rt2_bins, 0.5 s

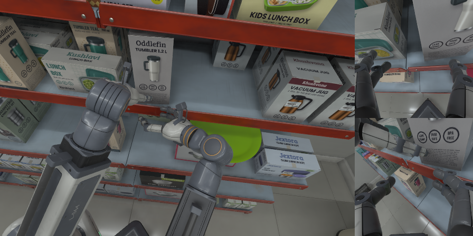R 473 274 396, -10 93 -35, 96 0 -29, 68, tips 0 -43 145, 12 43 146, -12 42 146. L 448 382 434, 43 62 -66, 66 -71 -24, 120, tips 0 75 145, 12 -73 147, -12 -51 147. Camera 274 -25 869, 43 42 -80, 77 -64 8

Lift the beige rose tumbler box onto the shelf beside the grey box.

0 112 135 109 143 63 132 116 128 128 128 128 128 128 128 128 128 49 190 97 102 200 95 58 128 116 128 128 139 128 128 129 128
